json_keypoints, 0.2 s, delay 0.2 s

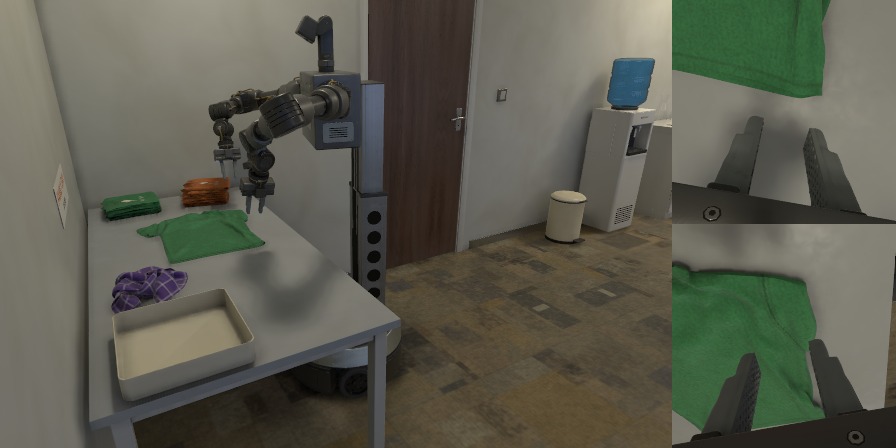R 463 -178 950, -4 31 -95, -98 -20 -3, 39. L 377 283 940, 17 -27 -95, -97 -21 -12, 33. Base. Camera 394 1814 1454, -19 -92 -36, -98 21 -2
{"right": {"points": [467.4, -215.7, 1064.3, 491.8, -172.3, 951.2, 433.8, -184.1, 949.6]}, "left": {"points": [355.8, 315.8, 1054.2, 350.8, 277.8, 937.4, 402.3, 289.2, 943.6]}, "base": [0.0, 0.0, 0.000]}

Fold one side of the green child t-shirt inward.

{"right": {"points": [457.0, -224.5, 1064.0, 482.2, -181.4, 950.9, 423.9, -192.2, 949.3]}, "left": {"points": [353.8, 309.7, 1054.0, 348.0, 271.8, 937.3, 399.7, 282.3, 943.4]}, "base": [6.3, 0.1, 0.032]}
